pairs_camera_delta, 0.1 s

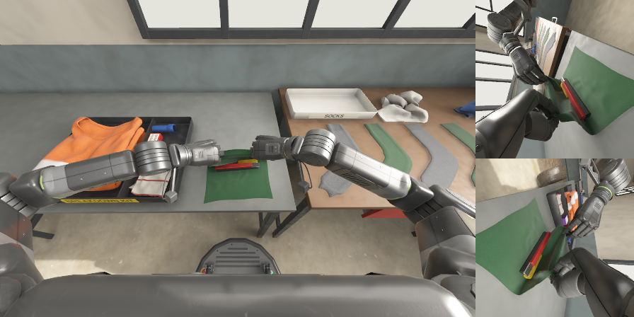R 86 -20 576, 0 -5 100, -100 0 0, 0, tips 18 52 119, 21 60 126, 4 51 124, -13 50 122, -28 52 109. L -92 -5 565, 0 -6 100, -100 9 0, 0, tips 14 -49 120, 22 -56 125, 4 -58 126, -12 -50 122, -28 -53 109. Base. Head 0 52. Camera 561, 0 -58 -82

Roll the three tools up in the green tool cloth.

R: position x=+2 y=+14 z=-2 rotation rx=+3.0 ry=+0.0 rz=+0.0 thumb thumb_x=+4 thumb_y=+28 thumb_z=-20 index index_x=-2 index_y=-29 index_z=-13 middle middle_x=+1 middle_y=-8 middle_z=-4 ring ring_x=+0 ring_y=+0 ring_z=+0 little little_x=+0 little_y=+0 little_z=+0 | L: position x=+0 y=+14 z=-2 rotation rx=+3.0 ry=+0.0 rz=+0.0 thumb thumb_x=+7 thumb_y=-30 thumb_z=-21 index index_x=-3 index_y=+23 index_z=-11 middle middle_x=+1 middle_y=+14 middle_z=-7 ring ring_x=+0 ring_y=+0 ring_z=+0 little little_x=+0 little_y=+0 little_z=+0 | base forward=+0 left=+0 turn_left=+0.0
